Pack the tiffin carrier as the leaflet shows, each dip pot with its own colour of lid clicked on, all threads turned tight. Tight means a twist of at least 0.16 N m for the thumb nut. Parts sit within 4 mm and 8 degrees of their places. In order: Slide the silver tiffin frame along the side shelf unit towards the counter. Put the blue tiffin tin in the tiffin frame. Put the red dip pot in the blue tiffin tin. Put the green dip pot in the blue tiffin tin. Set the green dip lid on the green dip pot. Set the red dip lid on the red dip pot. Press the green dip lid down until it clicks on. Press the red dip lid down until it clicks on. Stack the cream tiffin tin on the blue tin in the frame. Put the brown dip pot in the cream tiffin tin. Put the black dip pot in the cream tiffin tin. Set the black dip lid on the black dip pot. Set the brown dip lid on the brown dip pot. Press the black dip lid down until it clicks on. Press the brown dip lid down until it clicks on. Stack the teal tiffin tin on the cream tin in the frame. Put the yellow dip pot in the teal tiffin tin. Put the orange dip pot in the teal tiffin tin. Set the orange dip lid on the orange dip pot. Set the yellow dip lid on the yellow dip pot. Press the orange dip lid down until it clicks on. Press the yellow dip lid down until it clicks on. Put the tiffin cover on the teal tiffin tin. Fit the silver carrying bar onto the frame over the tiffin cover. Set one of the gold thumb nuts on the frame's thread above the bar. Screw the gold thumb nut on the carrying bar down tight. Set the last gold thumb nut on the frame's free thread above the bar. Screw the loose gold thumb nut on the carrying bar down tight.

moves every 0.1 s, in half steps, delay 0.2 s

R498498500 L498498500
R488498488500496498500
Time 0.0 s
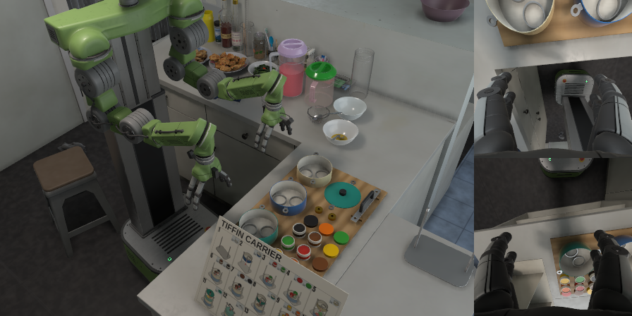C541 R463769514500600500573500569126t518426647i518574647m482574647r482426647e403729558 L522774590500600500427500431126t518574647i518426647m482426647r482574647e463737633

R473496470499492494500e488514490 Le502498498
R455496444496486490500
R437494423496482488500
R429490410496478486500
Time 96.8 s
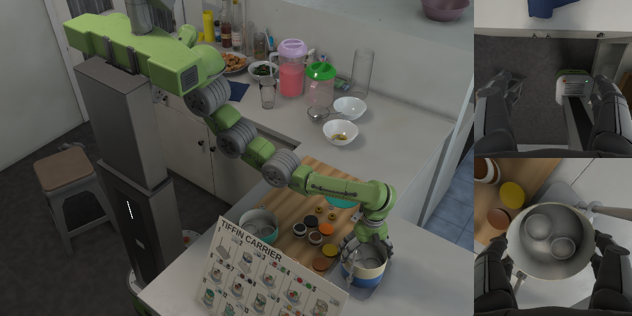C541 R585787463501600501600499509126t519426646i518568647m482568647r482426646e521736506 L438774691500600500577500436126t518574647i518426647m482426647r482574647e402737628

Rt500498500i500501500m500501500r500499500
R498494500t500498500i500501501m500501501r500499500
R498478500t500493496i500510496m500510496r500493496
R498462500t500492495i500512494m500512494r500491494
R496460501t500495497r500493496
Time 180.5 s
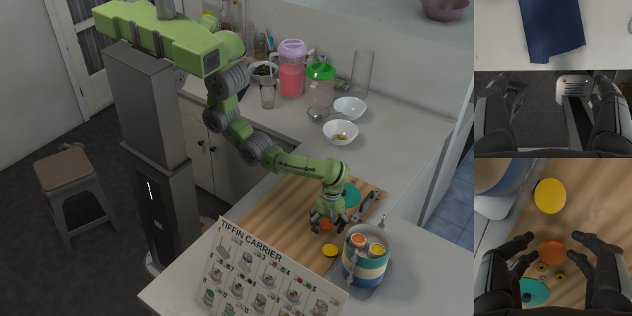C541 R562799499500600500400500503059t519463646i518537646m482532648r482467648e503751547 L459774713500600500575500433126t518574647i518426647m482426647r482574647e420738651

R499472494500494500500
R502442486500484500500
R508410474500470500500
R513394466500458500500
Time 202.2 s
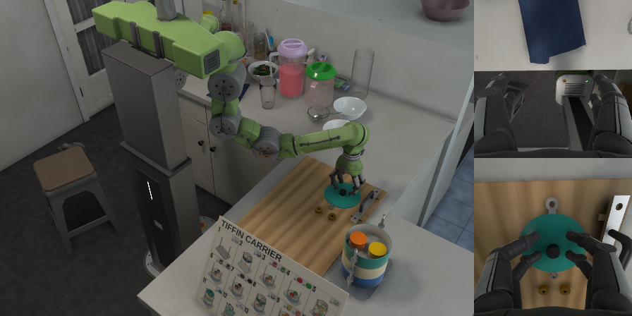C541 R587804549499600500577501437041t519472646i518528646m482529646r482471646e513757560 L459774713500600500575500433126t518574647i518426647m482426647r482574647e420738651

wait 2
Rm500493500r500507500
Rm500490498r500510498
Rm500490498r500510498
Rm500490498r500510498
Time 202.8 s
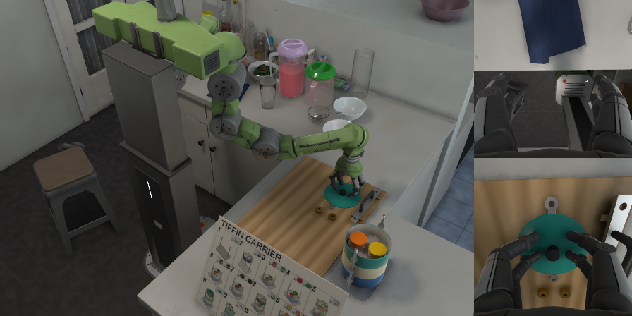C541 R587804549499600500577501437041t519472646i518528646m482528646r482472646e513757560 L459774713500600500575500433126t518574647i518426647m482426647r482574647e420738651

Rm500491499r500509499
Rm500492499r500509499
Rm500491498r500509498
hold
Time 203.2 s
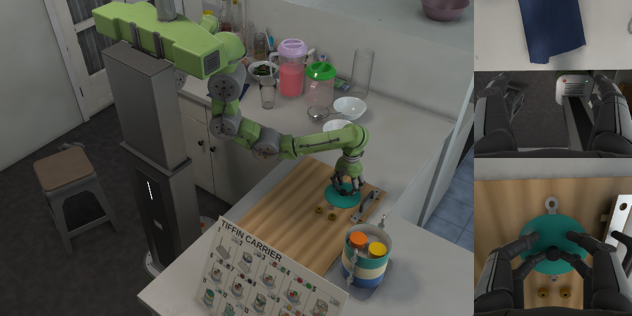C541 R587804549499600500577501437041t519472646i518528646m482518645r482481646e513757560 L459774713500600500575500433126t518574647i518426647m482426647r482574647e420738651

Rr500509497
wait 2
R498488500
R498478500
R498466498
R498462498
R498470500
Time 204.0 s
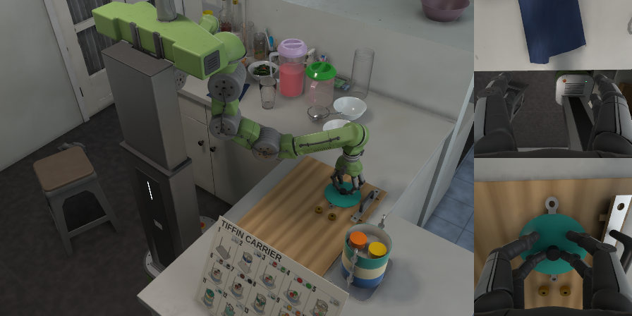C541 R587802549499600500577501437041t519472646i518528646m482518646r482481646e513756560 L459774713500600500575500433126t518574647i518426647m482426647r482574647e420738651

R498486500
hold
hold
R488478486500508500500
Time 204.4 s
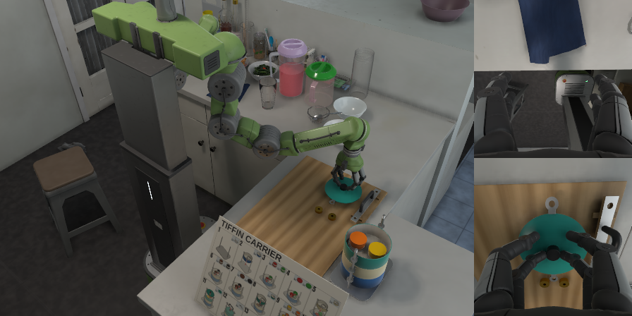C541 R587797549500600500577501437041t519472646i518528646m482518646r482481646e514754560 L459774713500600500575500433126t518574647i518426647m482426647r482574647e420738651

R475456468500514500500
R467434447500520500500
R466422428500522500500
R474420413500518500500
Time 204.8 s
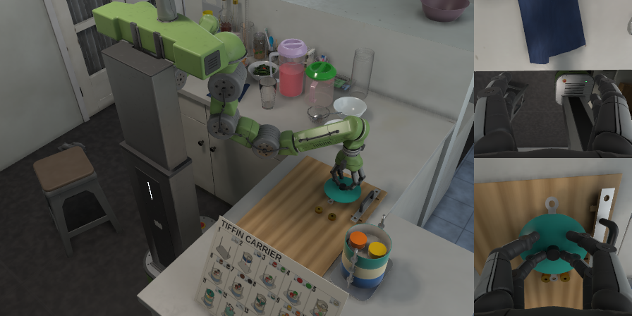C541 R584792545500600500573500432041t519472646i518528646m482518646r482481646e512751559 L459774713500600500575500433126t518574647i518426647m482426647r482574647e420738651

R487426403500512500500
R493432396498506502500
R497436393498504502500
R497436391
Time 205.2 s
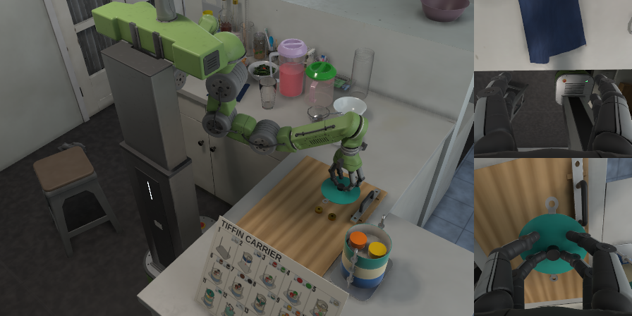C541 R580778530501600501566500424041t519472646i518528646m482518646r482481646e512743554 L458774713500600500575500433126t518574647i518426647m482426647r482574647e420738651

R495438391
R491442390498498498500e518430448 Le500502500
R486448389498494498500
R486456387498490498500
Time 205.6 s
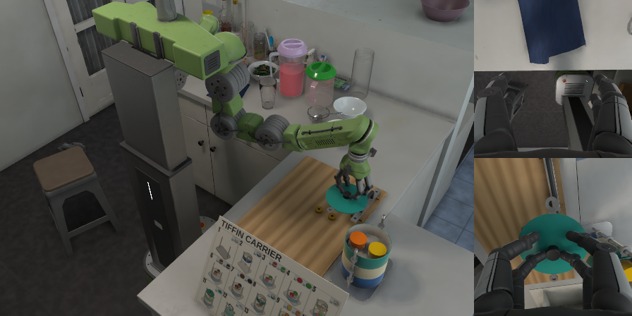C541 R580765505499600501564501423041t519472646i518528646m482518646r482481646e519726541 L459774713500600500575500433126t518574647i518426647m482426647r482574647e420738651

R490466388498486500500
R500472399498484500500
R509478420498484498500
R512486447498488498500
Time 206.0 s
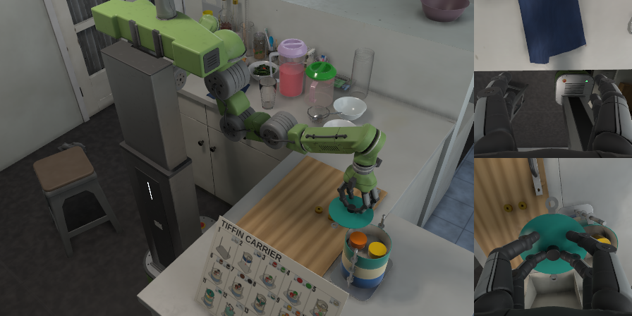C541 R578757484499600501569501428041t519472646i518528646m482518646r482481646e523718531 L459774713500600500575500433126t518574647i518426647m482426647r482574647e420738652

R509490470498492498500
R504494487
hold
hold
